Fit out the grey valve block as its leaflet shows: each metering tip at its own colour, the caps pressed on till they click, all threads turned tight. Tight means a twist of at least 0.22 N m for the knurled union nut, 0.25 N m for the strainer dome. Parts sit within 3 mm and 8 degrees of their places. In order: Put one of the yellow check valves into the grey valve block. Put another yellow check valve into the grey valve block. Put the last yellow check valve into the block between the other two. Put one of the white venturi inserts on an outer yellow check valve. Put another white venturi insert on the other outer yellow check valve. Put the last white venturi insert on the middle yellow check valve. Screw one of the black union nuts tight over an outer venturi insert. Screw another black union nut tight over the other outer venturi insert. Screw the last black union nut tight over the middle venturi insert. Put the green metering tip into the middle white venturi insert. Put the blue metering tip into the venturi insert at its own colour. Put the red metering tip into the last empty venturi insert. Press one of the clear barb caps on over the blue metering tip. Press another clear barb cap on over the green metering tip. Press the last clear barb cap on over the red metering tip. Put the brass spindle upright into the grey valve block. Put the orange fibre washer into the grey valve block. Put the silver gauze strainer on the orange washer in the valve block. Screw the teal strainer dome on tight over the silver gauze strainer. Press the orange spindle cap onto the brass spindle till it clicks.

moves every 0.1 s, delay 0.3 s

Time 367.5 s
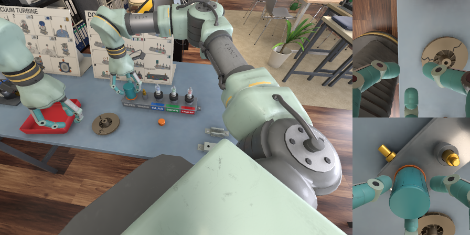C552 R449603367500600500524500403052t500466647i529517646m470517647e519539357 L417589315500600500461500592032t500524646i520488646m479488646e389523251 E459552

R500499499500425501500
R501498499500425500500
R500498499500425500500
R501498498500429500500
R500498499500447500500
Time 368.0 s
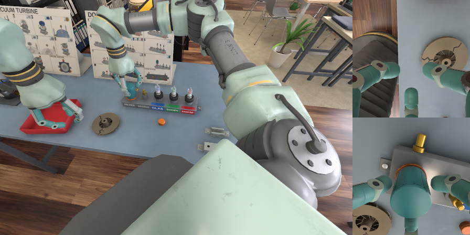C552 R449603367500600500595500468053t500466647i530518646m470517647e519536357 L417589315500600500461500592032t500524646i520488646m479488646e389523251 E459552

hold
hold
hold
hold
hold
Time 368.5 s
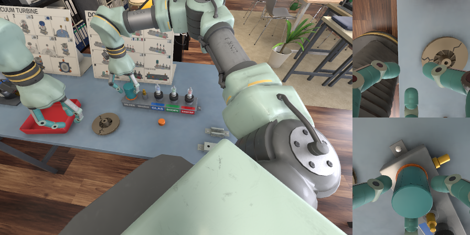C552 R449602367500600500591500541053t500466647i530518646m470517647e518533356 L417589316500600500461500592032t500524646i520488646m479488646e389523251 E459552

R500499499500502500500t500505500i497498501m504498500
R500499499500504500500t500506500m505497500
R500499499500506500500t500506500i496497500
R500499499501510500500t500505500i495497500m505497500
R500498499501520500500t500503499i497498499m503498499
R501499499501532500500t500510496i488493495m512493495
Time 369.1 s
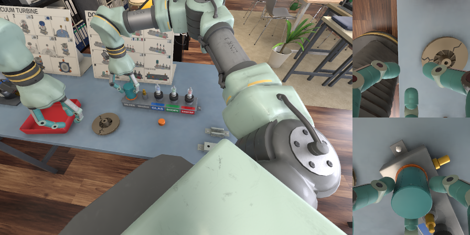C552 R449603367500600499591500541045t500470647i528516647m474515647e518533356 L417589315500600500461500592032t500524646i520488646m479488646e389523251 E459552

R501499499500547500500t500517492i479488489m520488489
R501498499500559500500t500518492i478488489m521487489
R501498499500567500500
R501498499500571500500t500520491i476487488m523486488
R501498498500572500500i476486487m524486487
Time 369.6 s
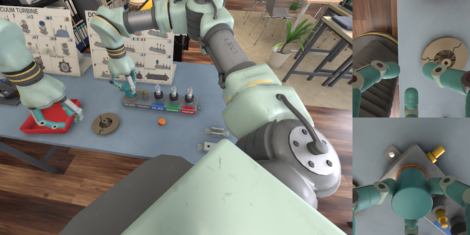C552 R449603367500600500600500505039t500473646i525514646m477514646e518534356 L417589316500600500461500592032t500524646i520488646m479488646e389523251 E459552

R501498498500573500500
R501498498500573500500
R501498498500572500500m523486487
R501498498500564500500
R501497498500555499500
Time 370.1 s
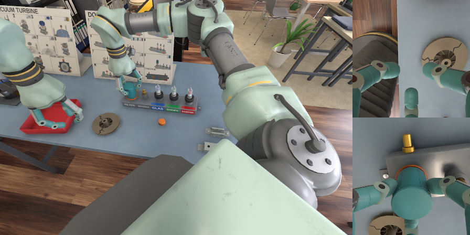C552 R449603367500600500563500422038t500473646i524514646m477513646e519537357 L417589315500600500461501592032t500524646i520488646m479488646e389523251 E459552

R501497498500547499500
R501498498500543499500
R501498497500542500500
R501497497500542500500
R501497497500542500500
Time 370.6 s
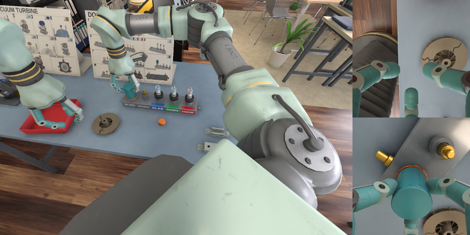C552 R449603367500600500489500401038t500473646i524514646m477513646e519540357 L417589315500600500461501592032t500524646i520488646m479488646e389523251 E459552

R501497497500541500500
R501497497500541500500
R501497497500541500500
R501497497500542500500
R501497497500542500500
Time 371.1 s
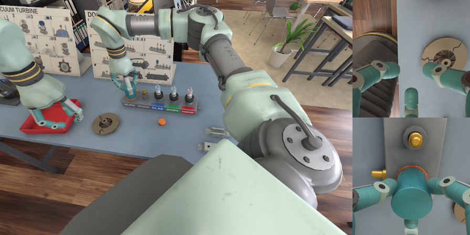C552 R449603367500600500438500422038t500473646i524514646m477513646e519542357 L417589315500600500461501592032t500524646i520488646m479488646e389523250 E459552

R501497497500542500500
R501497497499540500500
R500497497499533500500t500520491i474489487m521481487
R500497497499526500500i472491487m519478487e494510500
R500498498500497500500e497500499
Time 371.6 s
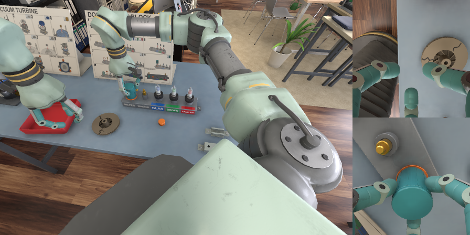C552 R449603367500600501406500466038t500474646i526511646m479517646e520544357 L417589315500600500461501592032t500524646i520488646m479488646e389523250 E459552

Rt500520491i470494487m517475487e497499499
hold
Ri470494487m517475487
hold
Rt500517493i478492490m518481489
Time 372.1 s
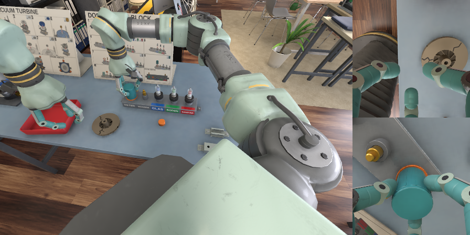C552 R449603367500600500402500479038t500474646i526510646m479517646e519546358 L417589315500600500461501592032t500524646i520488646m479488646e389523251 E459552

R500499499t500506498i491498497m507492497
Rt500499500i501500500m500501500
Rt500498500i501501500m498501500
Rt500497500i502502500m497501500
R501492499t500497500i502502500m496501500
R501483499t500496500i503504500m495501500
R500472498i501504500m495500500
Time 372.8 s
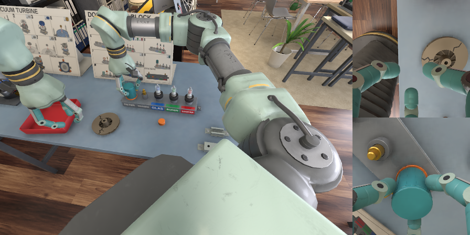C552 R449603368500600500403500477043t500471646i528511646m477518646e519545358 L417589316500600500461500592032t500524646i520488646m479488646e389523251 E459552

R501466497t500498500m497499500
R509465490500493500500m498499500
R520467480500485500500t500499500i500501500
R536475467500475500500
R549486456500468500500
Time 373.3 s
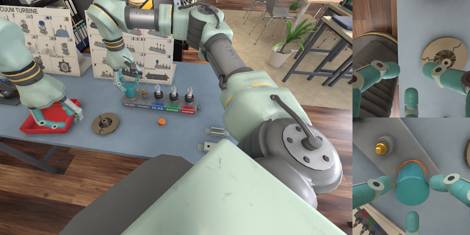C552 R449595367500600500403500477051t500467646i530516646m471518646e519541357 L417589315500600500461501592032t500524646i520488646m479488646e389523251 E459552

R557498449500464500500
R560509446500462500500
R559520446500462499500
R555529449500463499500
R545536457499466499500
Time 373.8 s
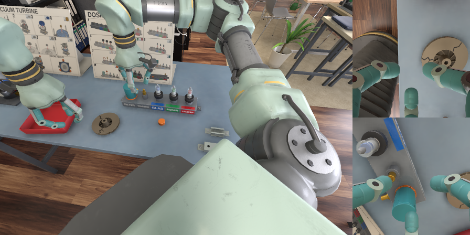C552 R464589354499600501417500445052t500466646i530517646m471518646e533536359 L417589315500600500461500592032t500524646i520488646m479488646e389523251 E459552

R534538467499471500500
R522535479499478499500
R512528488499484500500
R505518494500490500500
hold
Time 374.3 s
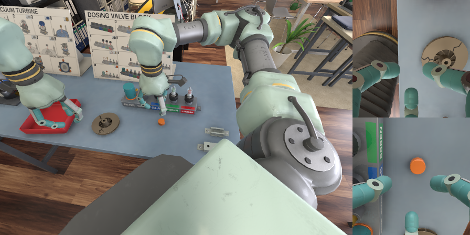C552 R483601338499600500450500413052t500466646i530517646m471518646e549542359 L416589316500600500461500592032t500524646i520488646m479488646e389523251 E459552

hold
hold
hold
R499505498500500499500t500503500i498499500m502498500
R498511498t500504500i496498500m503497500
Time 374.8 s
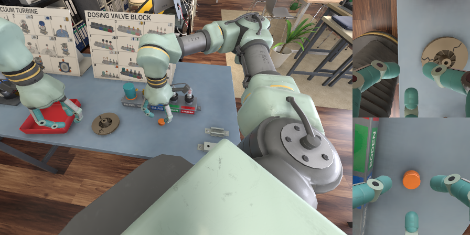C552 R485607336499600500460500408052t500466646i530517646m471518646e551546359 L417589316500600500461501592032t500524646i520488646m479488646e389523251 E459552

R498518498t500504500m503498500
R499522499t500504500i497498500m503498500
R500522499t500501500i498499500m502499500
R500519499t500508498i490494497m511494497
R500514498t500502500i498499500m502499500
R500510498t500509497i490494496m510494496
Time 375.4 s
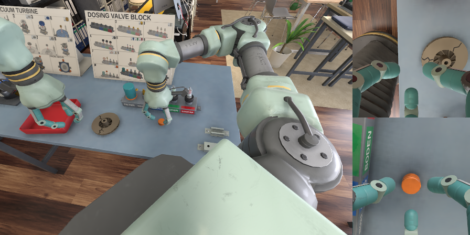C552 R484612336500600500460500408044t500471646i526515646m474515646e550549359 L416589316500600500461500592032t500524646i520488646m479488646e389523251 E459552

Rt500497501i503502502m497502502
hold
Rt500495502i506504503m494504503
Ri503502501m497502501
hold
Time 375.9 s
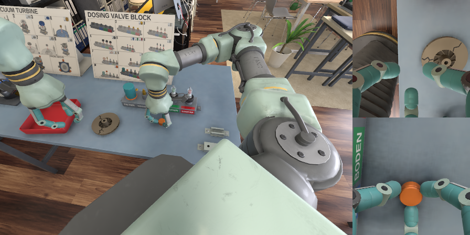C552 R484618336500600500460500408027t500477645i518510644m481511644e550552359 L417589316500600500461500592032t500524646i520488646m479488646e389523251 E459552

hold
R500499499t500508500i495497500m505497500
Rt500510500
R500500499t500505500i495497500m505497500
Rt500504500i495497500m505497500
Ri497498499m503498499
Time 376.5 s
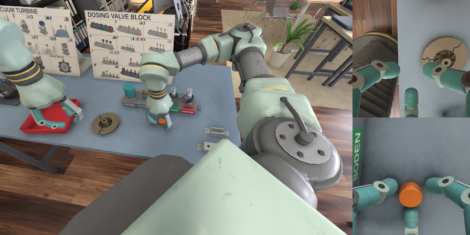C552 R484618336500600500460500408037t500474647i523513647m477514647e550553359 L417589316500600500461500592032t500524646i520488646m479488646e389523251 E459552

Rt500509496i489494494m511493494
Rt500516492i480489488m520488488
R500498499t500517491i478488487m522488487
R500491499t500517491i479488487m522488487
R500482499t500518491i477487486m523488486
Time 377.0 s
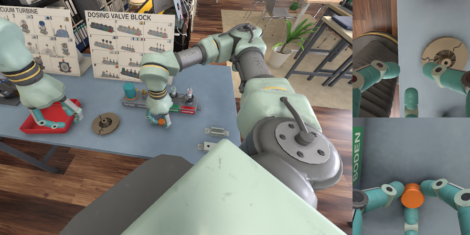C552 R484619336500600500460500408023t500482647i517510646m482510646e550553359 L417589316500600500461500592032t500524646i520488646m479488646e389523251 E459552

R499468500500497500500e500481500
R497457503500494500500t500518490i477486485e498471499
R492445510500490500500e497465499
R487440518500488500500
R480439527500487500500
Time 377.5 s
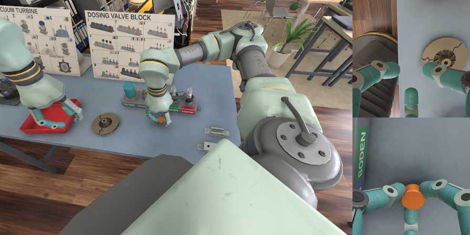C552 R484615336500600500461500408020t500484646i517510646m484509646e550551359 L417589316500600500461501592032t500524646i520488646m479488646e389523251 E459552

R474445536500487500500
R468455544500487500500
R465467550500487500500
R466482550500487500500
R469497546501489500500
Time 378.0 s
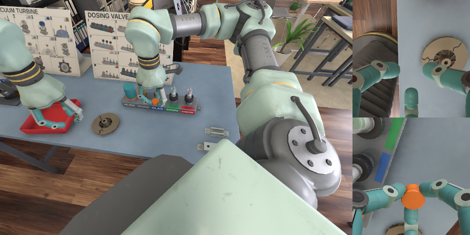C552 R479594344500600500475500403020t500484645i517510646m484509646e548537358 L416589316500600500461500592032t500524646i520488646m479488646e389523251 E459552

R477508533501491501500
R486514520501493501500
R493511509
R498506503501498500500m523489486
hold
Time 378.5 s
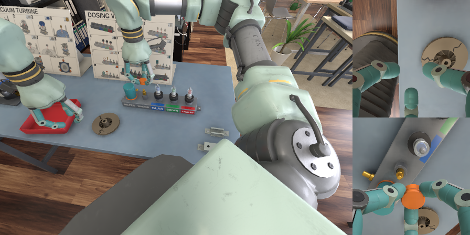C552 R467588362500600499490499400020t500484645i517510646m484509646e537532358 L417589316500600500461501592032t500524646i520488646m479488646e389523251 E459552

hold
hold
R500509501
R500517502
R500523502
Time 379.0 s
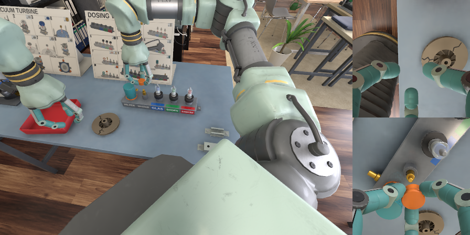C552 R465591365500600500494500400020t500484645i517509646m484510645e535533358 L417589316500600500461500592032t500524646i520488646m479488646e389523251 E459552

R500522501i476487485m523488486
R500516499
R500510498
R500505498
R500503499
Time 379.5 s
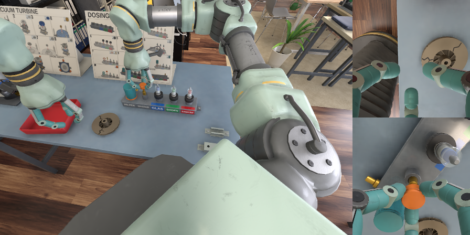C552 R465598366500600500494500400020t500484645i517510646m484510646e535537359 L417589316500600500461501592032t500524646i520488646m479488646e389523251 E459552

hold
hold
hold
hold
hold
